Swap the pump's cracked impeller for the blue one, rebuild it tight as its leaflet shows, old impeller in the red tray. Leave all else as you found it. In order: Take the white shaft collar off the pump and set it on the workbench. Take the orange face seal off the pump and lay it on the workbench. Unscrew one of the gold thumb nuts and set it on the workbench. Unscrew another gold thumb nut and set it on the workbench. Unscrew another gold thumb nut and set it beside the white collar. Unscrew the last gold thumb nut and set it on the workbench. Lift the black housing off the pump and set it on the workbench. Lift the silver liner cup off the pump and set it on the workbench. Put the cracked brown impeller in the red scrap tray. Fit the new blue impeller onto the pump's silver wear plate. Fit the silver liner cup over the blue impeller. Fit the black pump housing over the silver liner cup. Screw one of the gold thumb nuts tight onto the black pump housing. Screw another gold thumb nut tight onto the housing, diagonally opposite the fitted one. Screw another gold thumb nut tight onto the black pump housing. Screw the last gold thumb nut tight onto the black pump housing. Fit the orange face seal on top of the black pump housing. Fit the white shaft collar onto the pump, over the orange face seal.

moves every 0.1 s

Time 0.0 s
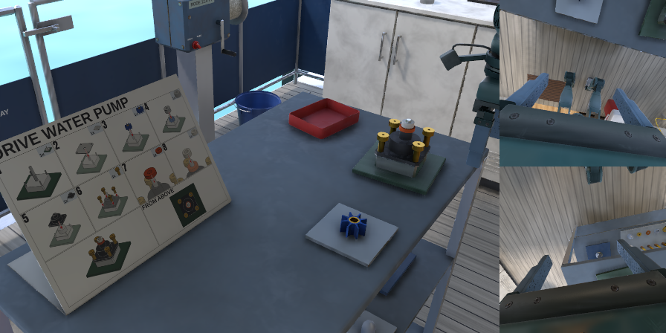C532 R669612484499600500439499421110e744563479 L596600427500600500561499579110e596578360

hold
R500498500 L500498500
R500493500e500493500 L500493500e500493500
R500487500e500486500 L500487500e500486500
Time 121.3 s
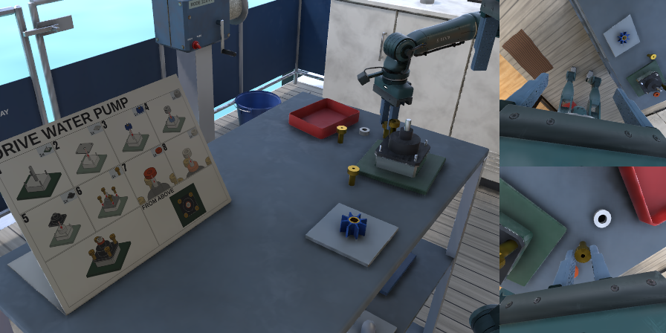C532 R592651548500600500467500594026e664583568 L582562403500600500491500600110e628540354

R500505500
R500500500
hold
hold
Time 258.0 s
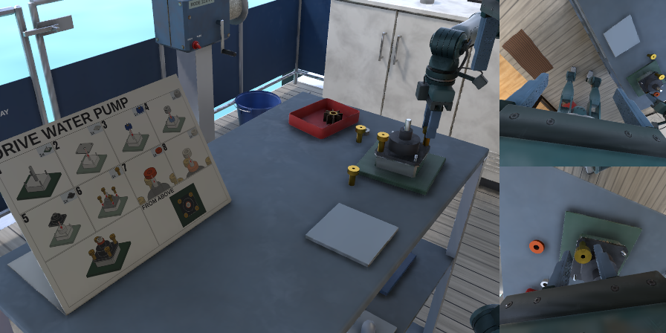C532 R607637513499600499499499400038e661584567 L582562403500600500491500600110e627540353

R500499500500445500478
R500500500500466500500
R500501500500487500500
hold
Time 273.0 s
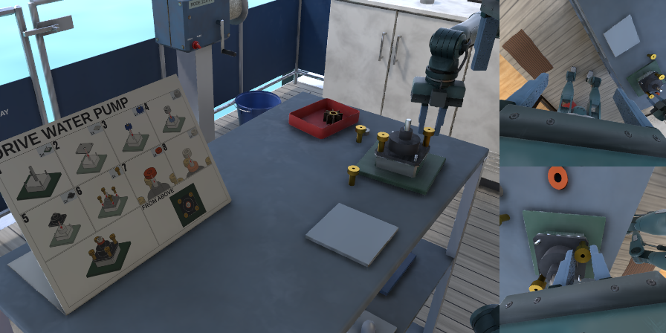C532 R607637513499600499596501474026e661584567 L582562403500600500491500600110e627540353

R500500500500475500512
R500500500500450500500
R500500500500441500500
R500500500501440501500
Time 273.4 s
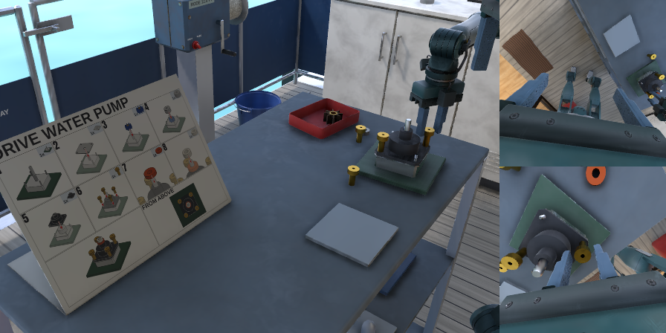C532 R607637513499600499591501542038e661584567 L582562403500600500491500600110e627540353

R500500500501440501500
R500500500500441500500
R500500500500440500500
R500500500500440500500
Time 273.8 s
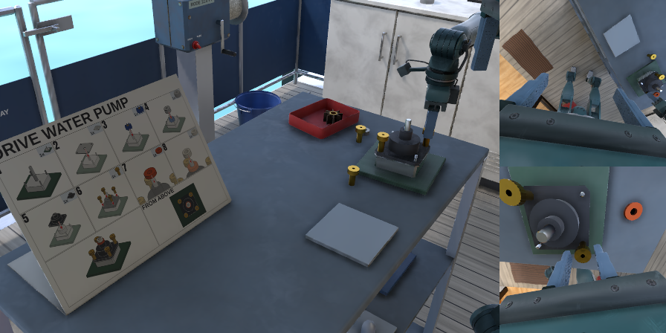C532 R607637513499600499524501597038e661584567 L582562403500600500491500600110e627540353

R500500500500441500500
R500500500500441500500
R500500500500440501500
R500500500500440501500
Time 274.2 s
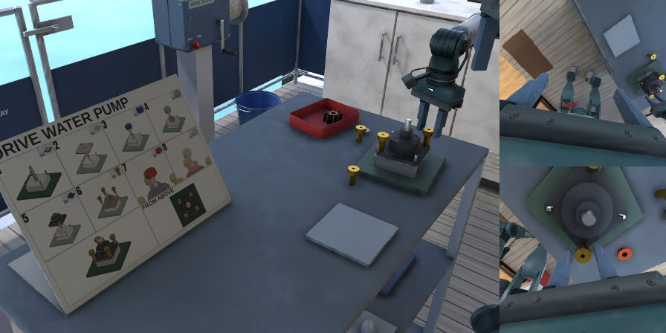C532 R607637513498600499439500579038e661584567 L582562403500600500491500600110e627540353

R500500500501440500500
R500500500501440500500e498496500
R500500500500440500500
R500499500500440500500
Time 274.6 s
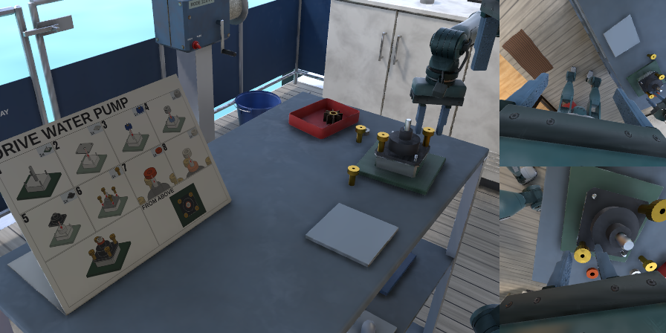C532 R607637513498600499400498502038e661583567 L582562403500600500491500600110e627540353

R500500500500441500500
R499500500500441500500
R500500500500440500500
R500500500500440500500
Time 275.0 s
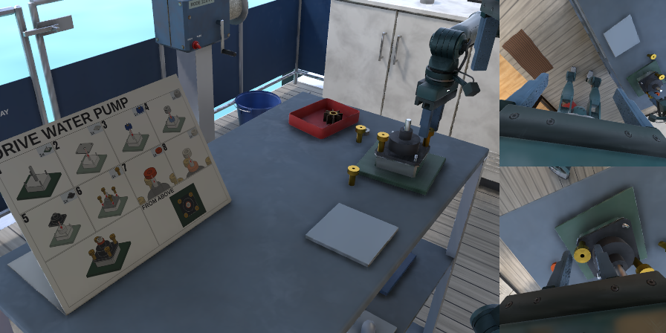C532 R607637513499600499436498423038e661583567 L582562403500600500491500600110e627540353

R500500500500440501500
R500500500501441501500
R500500500501440500500
R500500500501444500478
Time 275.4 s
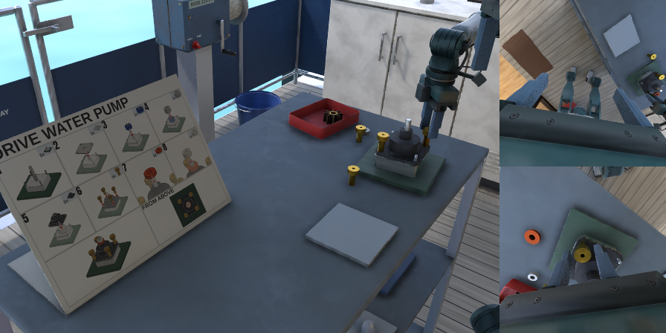C532 R607637513499600499520499402037e661583567 L582562403500600501491499600110e627540353

R500500500500465500500
hold
hold
R500500500500504500500
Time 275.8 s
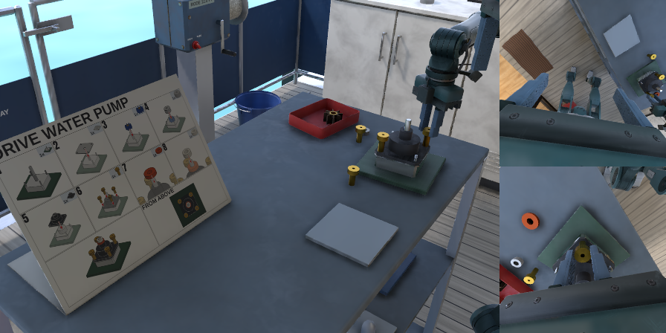C532 R607637513499600499538500408026e661583567 L582562403500600500491500600110e627540353

R500500500500522500500
R500500500500542500500
R500500500500551500500
R500501500499553500500
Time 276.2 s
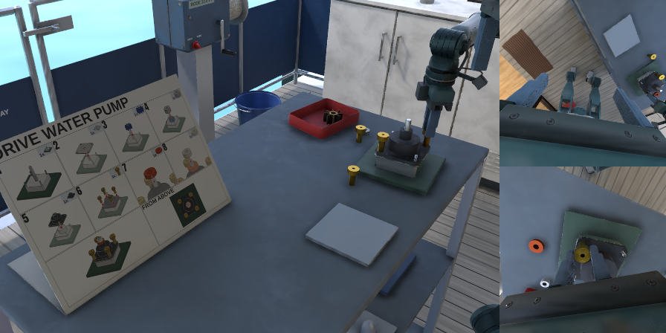C532 R607637513498600499478499402026e661583567 L582562403500600500491500600110e627540353

R500501500499554500500
R500501500499554500500
R500501500499553500500
R500501500499554500500
